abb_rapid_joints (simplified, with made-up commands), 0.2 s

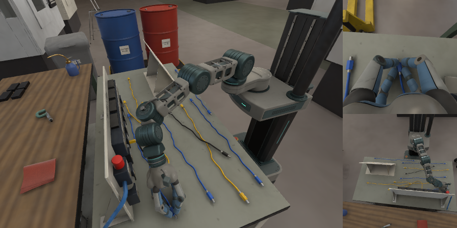R joints -12 -9 77 41 -50 38 100, 664 429 26, -6 62 -78, 76 -48 -44, 17, tips 0 -16 157, 18 0 157, 0 20 158, -21 0 157. Torso joints 583. Base. Camera 693 653 632, -18 -74 -65, -96 28 -6
MoveAbsJ [-11.7,-8.9,77.1,40.6,-50.2,38.0,100.2], v10, fine, tool0;
g_MoveTo 16.6;
Set_thumb [0.0,-16.0,157.3];
Set_index [18.4,0.0,157.5];
Set_middle [0.0,19.6,157.9];
Set_ring [-20.8,0.0,157.5];
Set_torso [583.3];
Set_base [0.0,0.0,0.0];

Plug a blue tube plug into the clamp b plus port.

MoveAbsJ [-12.0,-8.6,77.3,40.1,-50.3,38.2,100.4], v10, fine, tool0;
g_MoveTo 0.3;
Set_thumb [0.0,-11.5,157.2];
Set_index [13.4,0.0,157.5];
Set_middle [0.0,13.7,157.4];
Set_ring [-15.9,0.0,157.5];
